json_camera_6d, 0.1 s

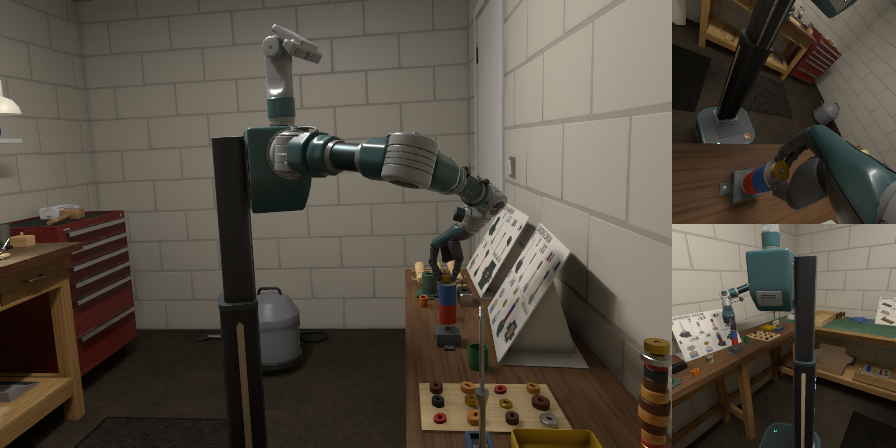R 279 129 1352, 5 99 14, -75 -5 66, 21, tips 15 28 124, 24 63 126, 6 65 125, -10 40 58, -21 40 53. Base. Camera 515, -5 -99 -14
{"arm": {"position": [0.279, 0.129, 1.352], "rotation": [-0.663, 0.139, -0.736, -0.747, -0.054, 0.663], "gripper": 0.021, "thumb": [0.015, 0.028, 0.124], "index": [0.024, 0.063, 0.126], "middle": [0.006, 0.065, 0.125], "ring": [-0.010, 0.040, 0.058], "little": [-0.021, 0.040, 0.053]}, "base": [0.000, 0.000, 0.000]}

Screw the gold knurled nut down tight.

{"arm": {"position": [0.280, 0.128, 1.353], "rotation": [-0.951, 0.096, -0.293, -0.304, -0.125, 0.944], "gripper": 0.006, "thumb": [0.017, 0.044, 0.120], "index": [0.022, 0.052, 0.123], "middle": [0.006, 0.056, 0.122], "ring": [-0.010, 0.041, 0.057], "little": [-0.021, 0.041, 0.051]}, "base": [0.000, 0.000, 0.000]}
